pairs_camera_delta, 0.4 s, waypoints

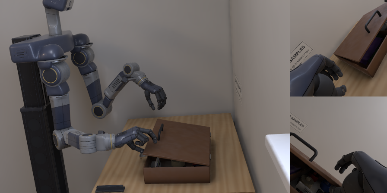R 18 191 1480, 83 53 20, 56 -82 -15, 38, tips 15 21 125, 24 73 125, 6 73 126, -10 40 66, -21 39 59. L 55 53 1881, 23 96 15, -76 9 64, 20, tips 15 -29 124, 21 -65 125, 4 -64 125, -12 -65 121, -27 -67 109. Base. Camera 696, -10 -96 -25

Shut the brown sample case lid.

R: position x=-5 y=+31 z=+10 rotation rx=+0.0 ry=-0.1 rz=+0.1 grip=-1 thumb thumb_x=+0 thumb_y=+2 thumb_z=+0 index index_x=+0 index_y=+0 index_z=+0 middle middle_x=+0 middle_y=+0 middle_z=-1 ring ring_x=+0 ring_y=+0 ring_z=-1 little little_x=+0 little_y=+0 little_z=-1 | L: position x=+0 y=+0 z=+0 rotation rx=+0.0 ry=+0.0 rz=-0.1 grip=+1 thumb thumb_x=+0 thumb_y=+1 thumb_z=+0 index index_x=+0 index_y=+0 index_z=+0 little little_x=+0 little_y=+0 little_z=+0 | base forward=+0 left=+0 turn_left=+0.0
